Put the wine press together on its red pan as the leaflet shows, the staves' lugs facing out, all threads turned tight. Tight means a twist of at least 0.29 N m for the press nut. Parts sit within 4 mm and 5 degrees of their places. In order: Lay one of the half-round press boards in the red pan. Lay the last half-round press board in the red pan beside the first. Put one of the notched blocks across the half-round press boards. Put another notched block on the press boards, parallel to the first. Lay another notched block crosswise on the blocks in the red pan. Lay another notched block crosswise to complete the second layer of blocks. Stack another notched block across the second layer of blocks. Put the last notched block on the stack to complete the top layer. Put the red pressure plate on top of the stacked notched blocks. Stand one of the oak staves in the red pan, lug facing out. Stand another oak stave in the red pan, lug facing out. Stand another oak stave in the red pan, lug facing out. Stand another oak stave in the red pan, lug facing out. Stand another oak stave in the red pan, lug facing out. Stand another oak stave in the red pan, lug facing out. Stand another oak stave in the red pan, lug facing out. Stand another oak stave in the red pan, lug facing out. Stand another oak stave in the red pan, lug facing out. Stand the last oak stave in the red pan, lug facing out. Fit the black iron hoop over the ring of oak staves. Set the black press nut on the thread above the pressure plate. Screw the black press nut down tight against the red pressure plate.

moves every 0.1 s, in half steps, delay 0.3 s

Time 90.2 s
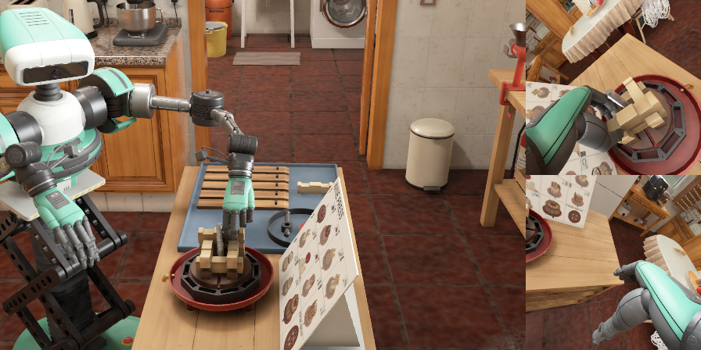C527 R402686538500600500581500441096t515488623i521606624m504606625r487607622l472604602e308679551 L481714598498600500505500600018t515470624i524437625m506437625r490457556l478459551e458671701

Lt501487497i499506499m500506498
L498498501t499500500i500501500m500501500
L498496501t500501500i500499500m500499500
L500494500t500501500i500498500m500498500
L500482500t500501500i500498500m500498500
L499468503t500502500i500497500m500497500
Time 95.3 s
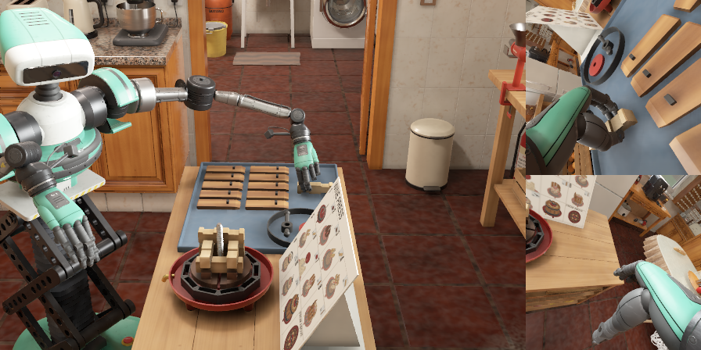C527 R402686539500600500581500441096t515488623i521606624m504606625r487607622l472604602e308679551 L534745718524597501503499600022t515472625i524436626m507435626r490460566l478460559e447678752

L498484492t503472489i498514495m499515494r500500497
L493470481t503472489i498515495r500500497l500500498
L486456453r500500497l500500498
L479446424t502474490i498514496m500514494r500500497l500500498
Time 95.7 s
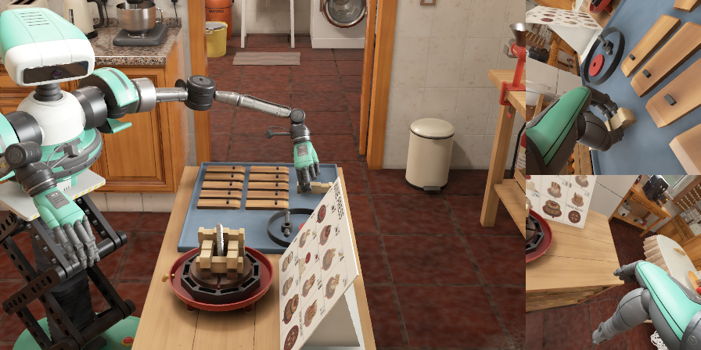C527 R402686539500600500581500441096t515488623i521606624m504606625r487607622l472604602e308679551 L534745718524597501503499600018t515469624i524436625m506436625r491460563l479460557e447678752

L472438401t502475491i498513496m500513494l500499498
L468438389t502477491i498512496r499499497l500499498
L466440383t502478492i498511496m499512495l500499498
L465442381497500499500t502479493l500499498e514486480
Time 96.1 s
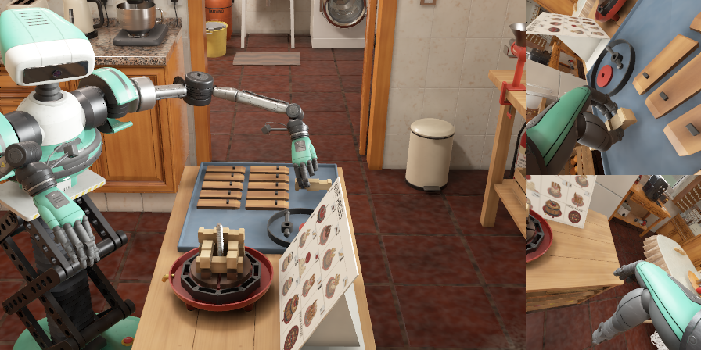C527 R402686539500600500581500441096t515488623i521606624m504606625r487607622l472604602e308679551 L531736707524597501503498600018t515469624i524436625m506436625r491460559l479460554e446675754

L464442382i499510497m499511496r500499499
L462442383
L461446382
L461448382m500511495r500498499
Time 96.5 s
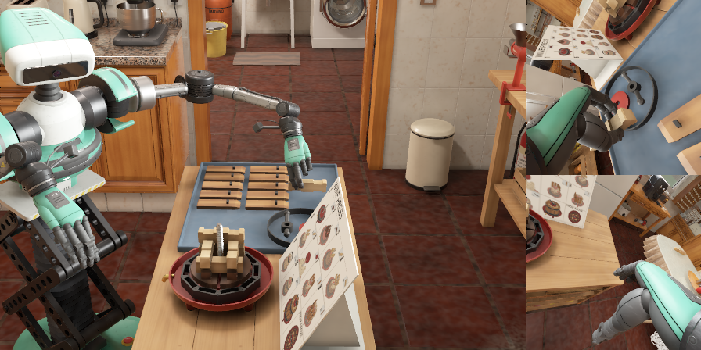C527 R402686539500600500581500441096t515488623i521606624m504606625r487607622l472604602e308679551 L524724682524597500502499600018t515470624i523436625m506436625r490459557l478459552e447673752

L458450381
L458450381e524484437
L456450382e522478431
L456452382
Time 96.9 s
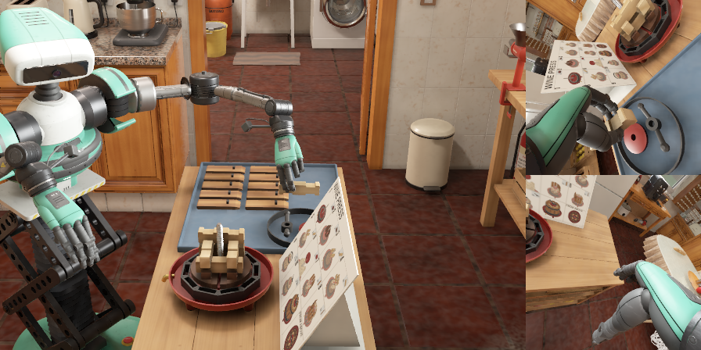C527 R402686539500600500581500441096t515488623i521606624m504606625r487607622l472604602e308679551 L517713658524597500502499600019t515470624i524436625m506436625r490457556l478458551e452671744

L454456381
L451458380
L447460382e506476411
L446462383497498499500e501472407
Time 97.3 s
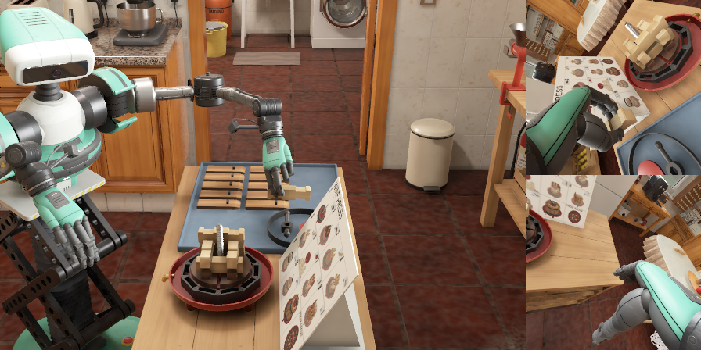C527 R402686539500600500581500441096t515488623i521606624m504606625r487607622l472604602e308679551 L509704633524597500502499600019t515470624i524436625m506436625r490457556l478458551e457667729

L441468384e493476405
L437474384499500498500e485480402
L429482386e478482404
L422496395e476488415
